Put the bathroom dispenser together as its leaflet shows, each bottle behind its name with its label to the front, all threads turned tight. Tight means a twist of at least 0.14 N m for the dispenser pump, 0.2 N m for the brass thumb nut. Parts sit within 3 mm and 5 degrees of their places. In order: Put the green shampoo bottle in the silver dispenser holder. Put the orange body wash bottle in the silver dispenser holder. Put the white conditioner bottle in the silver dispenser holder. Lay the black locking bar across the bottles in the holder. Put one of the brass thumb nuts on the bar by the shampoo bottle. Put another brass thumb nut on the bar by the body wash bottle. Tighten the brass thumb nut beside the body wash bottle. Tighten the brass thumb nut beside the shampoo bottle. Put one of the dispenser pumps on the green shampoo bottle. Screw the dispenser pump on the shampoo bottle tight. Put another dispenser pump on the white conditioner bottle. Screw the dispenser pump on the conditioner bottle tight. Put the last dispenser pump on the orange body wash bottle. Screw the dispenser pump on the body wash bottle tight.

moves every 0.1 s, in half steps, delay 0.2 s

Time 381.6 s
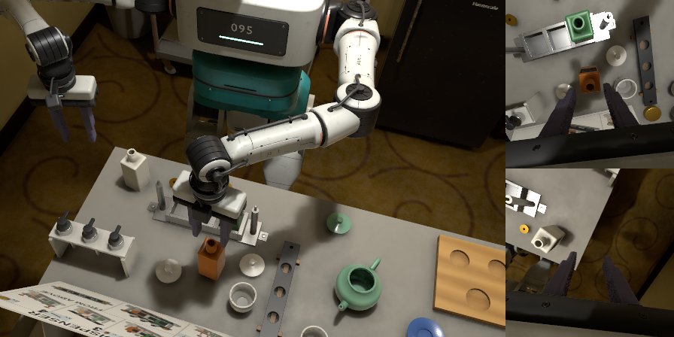C553 R411733441501600499400501499048e373678504 L490738382500600500593500463050e556676416

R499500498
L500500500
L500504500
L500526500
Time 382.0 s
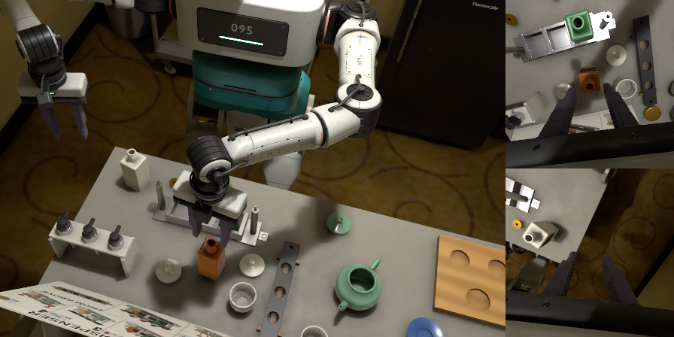C553 R408733442501600500400501497048e373680507 L490737381500600500593500463050e556676416

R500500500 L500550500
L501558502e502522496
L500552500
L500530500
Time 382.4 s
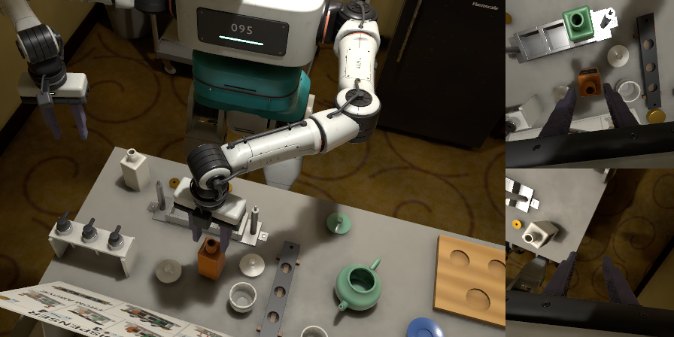C553 R408733442500600500400500498048e373679507 L490743381500600500593500462050e557679416

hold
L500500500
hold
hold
